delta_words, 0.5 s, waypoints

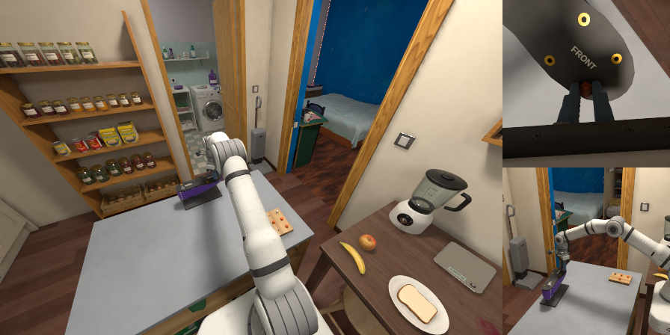R -205 640 747, 0 100 -1, 21 1 98, 15. Base. Camera 791, 0 61 79, 100 0 0

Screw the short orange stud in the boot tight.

R right 1 up 1 away 1 cw 69 tipright 1 close 15 B500500500
